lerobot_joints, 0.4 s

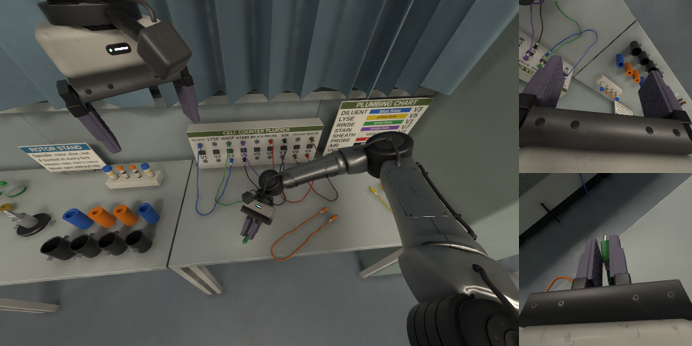R joints 88 58 -112 110 -27 51 -97, 410 -167 89, -31 84 -45, 94 35 -1, 12. L joints 137 -1 -106 63 139 -98 62, 471 -77 479, 0 0 -100, 0 100 0, 94. Torso joints 256. Base. Camera 220 -51 605, 51 -44 -74, -65 -76 0
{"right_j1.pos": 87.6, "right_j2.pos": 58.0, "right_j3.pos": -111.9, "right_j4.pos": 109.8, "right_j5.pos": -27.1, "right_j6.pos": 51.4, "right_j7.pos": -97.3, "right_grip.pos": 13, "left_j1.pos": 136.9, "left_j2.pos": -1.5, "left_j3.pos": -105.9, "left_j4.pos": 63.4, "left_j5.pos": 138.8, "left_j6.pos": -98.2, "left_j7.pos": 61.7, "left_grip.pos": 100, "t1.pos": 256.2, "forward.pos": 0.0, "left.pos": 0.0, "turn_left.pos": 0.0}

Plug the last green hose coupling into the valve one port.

{"right_j1.pos": 87.1, "right_j2.pos": 59.7, "right_j3.pos": -111.4, "right_j4.pos": 114.1, "right_j5.pos": -26.2, "right_j6.pos": 33.3, "right_j7.pos": -89.8, "right_grip.pos": 0, "left_j1.pos": 136.9, "left_j2.pos": -1.6, "left_j3.pos": -105.9, "left_j4.pos": 63.2, "left_j5.pos": 138.8, "left_j6.pos": -98.4, "left_j7.pos": 61.7, "left_grip.pos": 100, "t1.pos": 254.5, "forward.pos": 0.1, "left.pos": 0.0, "turn_left.pos": 0.0}
